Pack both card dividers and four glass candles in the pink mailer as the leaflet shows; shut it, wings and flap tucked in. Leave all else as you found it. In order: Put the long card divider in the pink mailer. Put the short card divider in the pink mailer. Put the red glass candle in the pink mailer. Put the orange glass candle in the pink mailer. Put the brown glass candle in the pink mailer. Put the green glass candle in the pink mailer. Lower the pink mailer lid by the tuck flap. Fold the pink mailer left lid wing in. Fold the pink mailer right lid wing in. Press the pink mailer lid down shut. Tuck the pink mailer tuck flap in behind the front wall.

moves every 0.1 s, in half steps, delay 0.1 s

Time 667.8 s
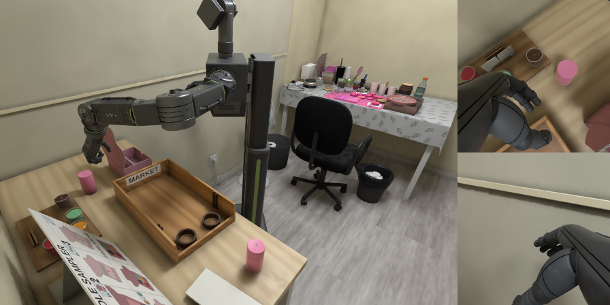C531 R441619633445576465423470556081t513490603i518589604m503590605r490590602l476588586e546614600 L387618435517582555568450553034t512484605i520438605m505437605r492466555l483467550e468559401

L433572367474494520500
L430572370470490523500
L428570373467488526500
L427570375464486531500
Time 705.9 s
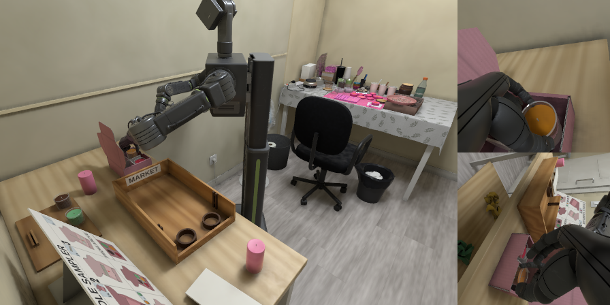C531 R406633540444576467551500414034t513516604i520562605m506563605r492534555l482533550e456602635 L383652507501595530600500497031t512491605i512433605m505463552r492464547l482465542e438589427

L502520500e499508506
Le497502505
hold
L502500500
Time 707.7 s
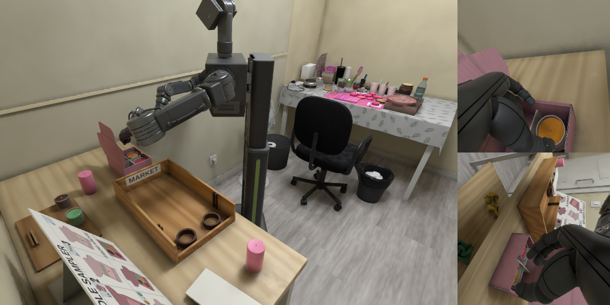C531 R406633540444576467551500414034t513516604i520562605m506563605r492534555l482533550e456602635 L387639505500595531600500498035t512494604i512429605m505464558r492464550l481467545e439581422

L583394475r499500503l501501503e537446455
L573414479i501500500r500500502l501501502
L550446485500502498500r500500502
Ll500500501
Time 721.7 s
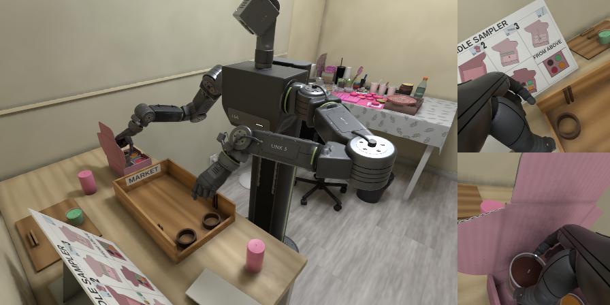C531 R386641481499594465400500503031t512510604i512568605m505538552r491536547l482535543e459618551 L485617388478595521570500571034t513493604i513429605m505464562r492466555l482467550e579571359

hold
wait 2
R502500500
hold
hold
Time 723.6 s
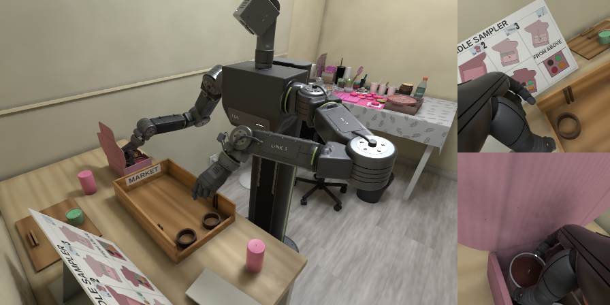C531 R385657481499594465400500503031t512510604i512568605m505538552r491536547l482535543e464622548 L485617388478595521570500571034t513493604i513429605m505464562r492466555l482467550e579571359

hold
Rt501508500i501492500
R502496500t500499500i500499500
Ri500501500
R502492500t500499500i500501500
R502474502t500499500i500502500
R506452501t500499500e484482512
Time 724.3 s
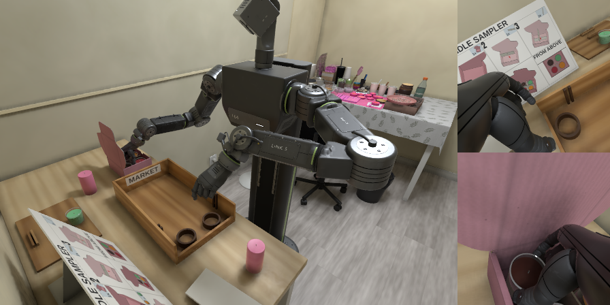C531 R385657481499594465400500503034t512508604i512570605m505538552r491536547l482535543e464622548 L485617388478595521570500571034t513493604i513429605m505464562r492466555l482467550e579571359

R524434499502490500500t500499500e485472526
R550426493504476499500m500499504r500499503l500500502
R584426481506456499500m500500505l500499502
R611432465508440500500t501500500m500500505r500499506l501498505
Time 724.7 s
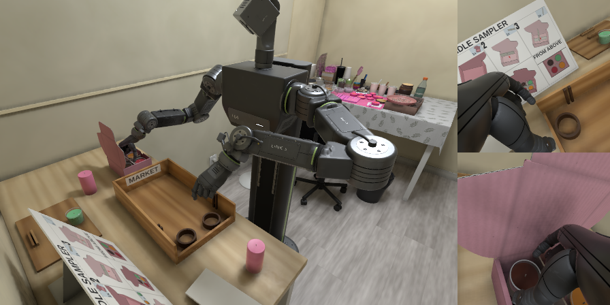C531 R390647480501594466400500496035t512507604i512572605m505537555r491535548l482535544e462619552 L485617388478595521570500571034t513493604i513429605m505464562r492466555l482467550e579571359

R625434443509428502500i501500500m500500505r500499503l500499503
R621436419508424506500m500500504
R598440390507422511500m500500504r500500502l500500501
R571448367505424515500
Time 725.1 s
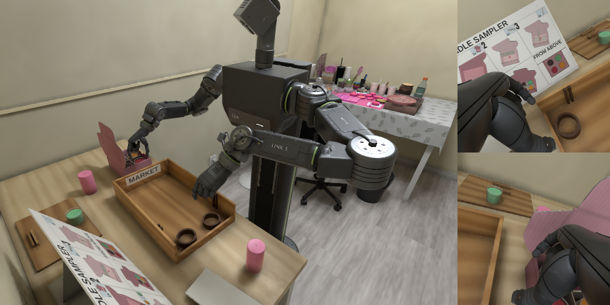C531 R408637471510596474408499460035t513507604i513572605m505537561r491534552l481533547e461612558 L485617388478595521570500571034t513493604i513429605m505464562r492466555l482467550e579571359

R528458352506426519500l501500501
R492472346507428523500r500500502l501500501
R456486350507430529500l500500501e394490374
R431498356506432534500l500500501e422508362
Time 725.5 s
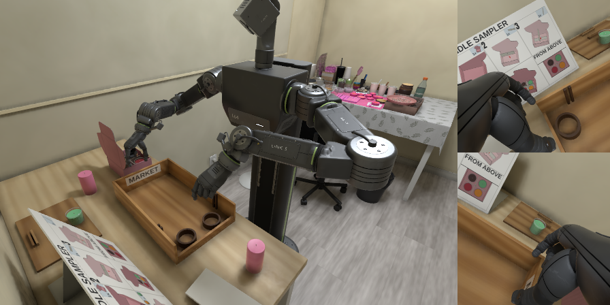C531 R412631447509598482433493426035t513507604i513572605m505537562r491534555l482533549e441606547 L485617388478595521570500571034t513493604i513429605m505464562r492466555l482467550e579571359

R411510362506432538500l500500501
R401520369507434541500
R393530379510436545500
R387536388513440548500
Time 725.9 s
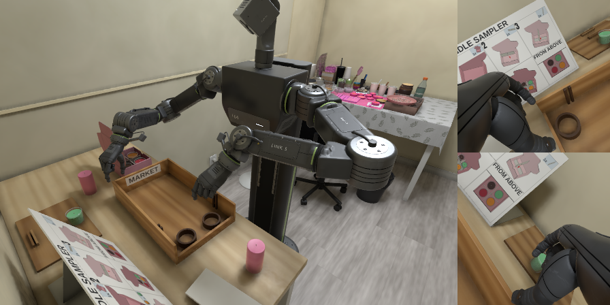C531 R397634426496599489466488407035t513507604i513572605m505537562r491534555l482533550e430608526 L485617388478595521570500571034t513493604i513429605m505464562r492466555l482467550e579570359

R383542399516444552500
R385544409518448553500
R399542424517454549500
R415534441516462544500
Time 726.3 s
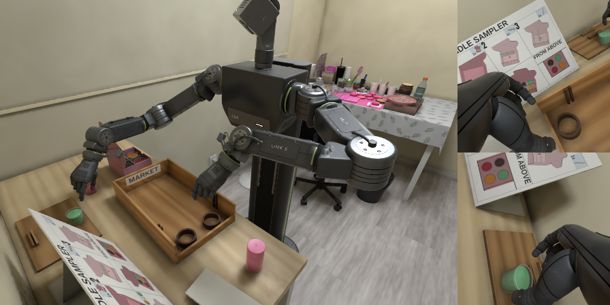C531 R378641410473596493499492400035t513507604i513572605m505537562r491534555l482533550e425606503 L485617388478595521570500571034t513493604i513429605m505464562r492466555l482467550e579570359

R445522463511476530500
R471510482506488519500
hold
hold
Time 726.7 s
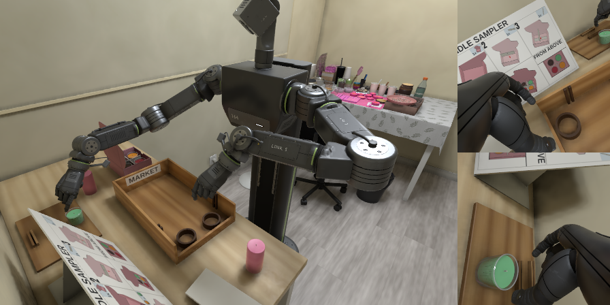C531 R368645404460591494513500401035t513507604i513572605m505537562r491534555l482533550e425602490 L485617387478595521570500571034t513493604i513429605m505464562r492466555l482467550e579570359

hold
hold
R502524500t500497500i500503500
R500548500t500496500i500505500
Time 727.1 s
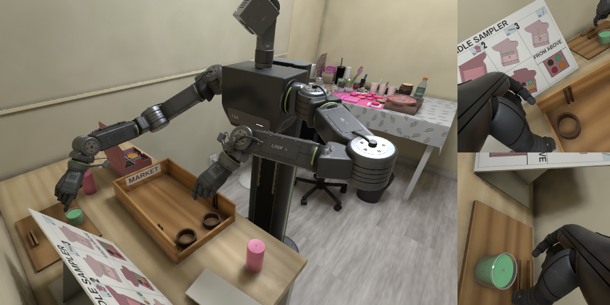C531 R368645404458591494513500401035t513507604i513572605m505537562r491534555l482533550e425602489 L485617388478595521570500571034t513493604i513429605m505464562r492466555l482467550e579570359

R502560500
R502552500
R502534500
hold
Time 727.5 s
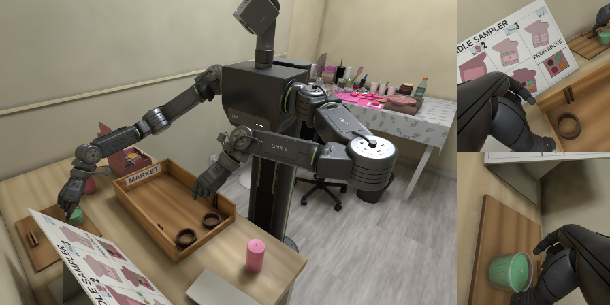C531 R368654404458591494513500401041t513503604i513576605m505537562r491534555l482533550e427604487 L485617388478595521570500571034t513493604i513429605m505464562r492466555l482467550e579570359

R502506502
hold
hold
hold
hold
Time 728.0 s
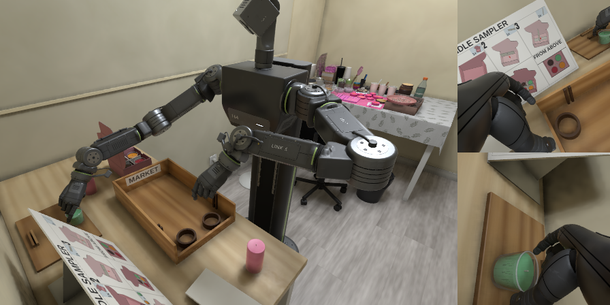C531 R368655404458591494513500401041t513503604i513576605m505537562r491534555l482533550e427605486 L485617388478595521570500571034t513493604i513429605m505464562r492466555l482467550e579570359

hold
R503496503
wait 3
Rt500503500i500496500
R502500502t500505500i500494500
R502502502t500505500i500494500
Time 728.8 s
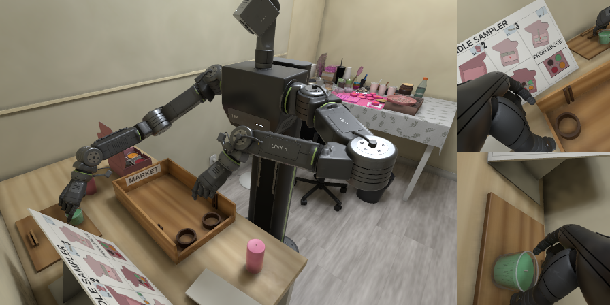C531 R368655404458591494513500401040t513504604i513575605m505537562r491534555l482533550e427605486 L485617388478595521570500571034t513493604i513429605m505464562r492466555l482467550e579570359

Rt500504500i500494500
R502502502t500503500i500495500
Rt500499500i500499500
R502502502t500505500i500494500m500500499
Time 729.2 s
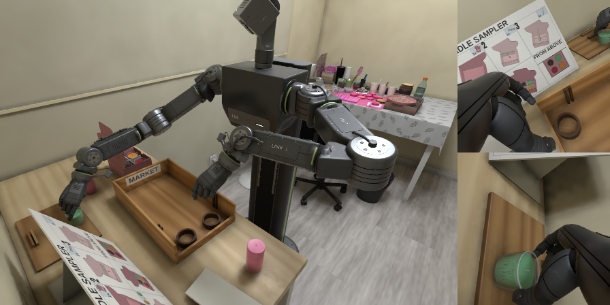C531 R368655404458591494513500401033t512508604i513569605m505537562r491534555l482533550e427605486 L485617388478595521570500571034t513493604i513429605m505464562r492466555l482467550e579570359

R502500502t501511499i501489499m500500497r500500497l501500498
R502484502t501516498i501485498
R503466503t501515499m500500497
R510438506496502499500t501516498i502483497m500500497r500500498l500500498
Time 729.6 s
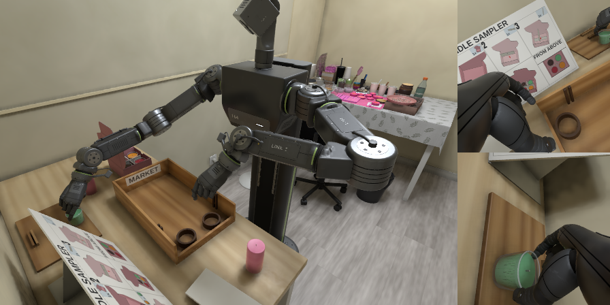C531 R368655404458591494513500401031t513509604i513568605m505537560r491534553l482533548e427605486 L485617388478595521570500571034t513493604i513429605m505464562r492466555l482467550e579570359

R522414514490506494500r500500498
R545396529480514486500m500500497r500500498l500500498
R568384546471520480500i501484498r500500498l501501498
R584382563466524477500
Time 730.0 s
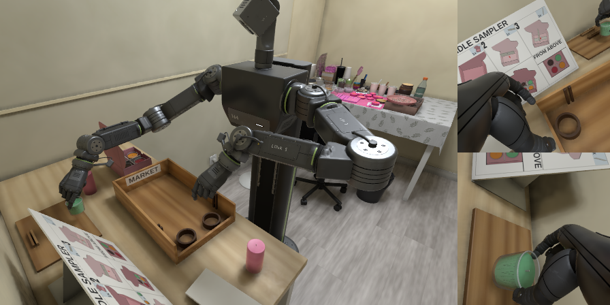C531 R371644405460591492510495401031t513509604i513567605m505537557r492534551l482533546e425604494 L485617387478595522570500571034t513493604i513429605m505464562r492466555l482467550e579570359

R591384576464524475500m500500498r500501498l500501498
R592390588468522476500
R588398599473518479500
R583408613478514482500m500501498r500501498l500501499
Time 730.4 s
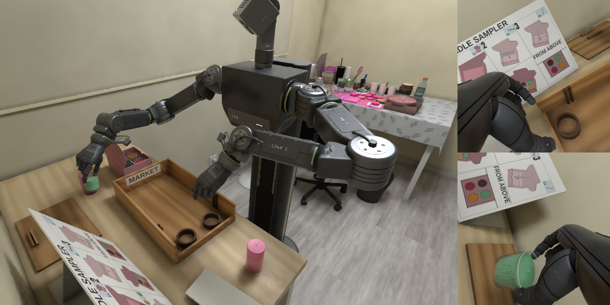C531 R386624418470593477493474404031t513509604i513567605m505537554r492535549l482534544e426605515 L485617388478595522570500571034t513493604i513429605m505464562r492466555l482467550e579570359

R577418624482512486500
R568436630487508489500e531412655
R560450628490504492500e552438638
R546468633e581492615
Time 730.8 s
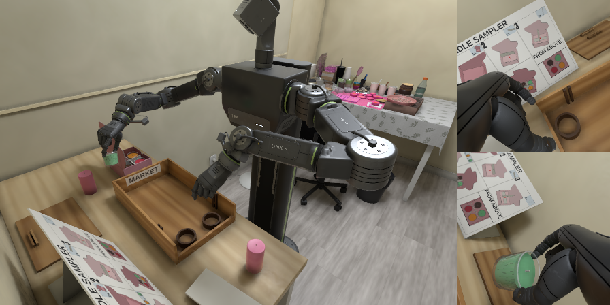C531 R397612438475592470484465408031t513509604i513567605m505538552r492536547l482535543e429596540 L485617388478595522571500571034t513493604i513429605m505464562r492466555l482467550e579571359

R530482643500500498500e606536595
R506504654506498501500
R487522661512496506500
R467544655516492509500
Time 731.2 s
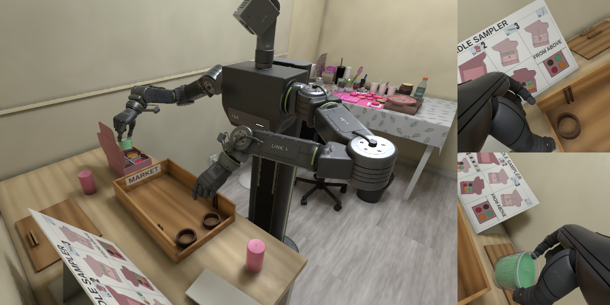C531 R402609456476592468484463408031t513509604i513567605m505538552r492536547l482535543e444599556 L485617388478595522570500571034t513493604i513429605m505464562r492466555l482467550e579571359

R451560644519490512500
R432574626523486513500
R417586607526484517500
R404594585531480520500
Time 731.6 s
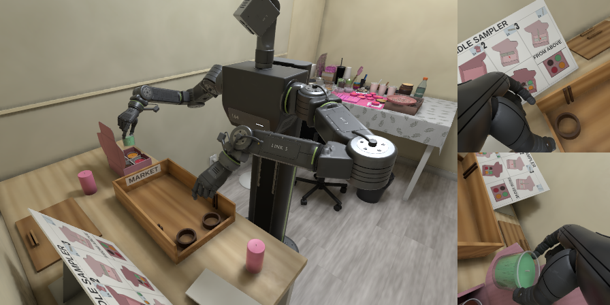C531 R393619482472593476492473404031t513509604i513567605m505538552r492536547l482535543e458603563 L485617388478595521570500571034t513493604i513429605m505464562r492466555l482467550e579571359

R396600566536476523500
R400594547536476525500
R411580532534478523500
R436554518525484519500
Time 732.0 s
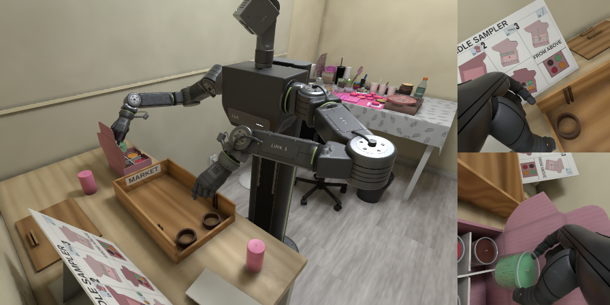C531 R379633491465593487505488401031t513509604i513567605m505538552r492536547l482535543e452601561 L485617388478595521570500571034t513493604i513429605m505464562r492466555l482467550e579571359

R464528512
hold
R497502503503500503500
hold
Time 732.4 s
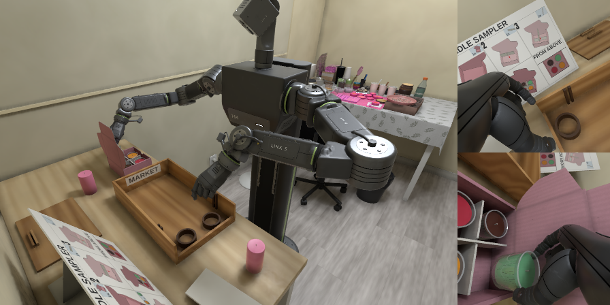C531 R371640494459591494513499401031t513509604i513567605m505538552r492536547l482535543e446599558 L485617388478595521570500571034t513493604i513429605m505464562r492466555l482467550e579571359

hold
R502516500502500502500
R504534499502498502500
R504552501e500512492
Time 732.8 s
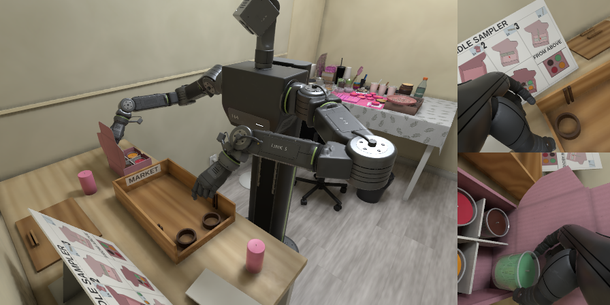C531 R370642494458591495513500401031t513509604i513567605m505538552r492536547l482535543e446599558 L485617388478595521570500571034t513493604i513429605m505464562r492466555l482467550e579571359

R504560501e502516489
R502560502
R504554499
R504544499
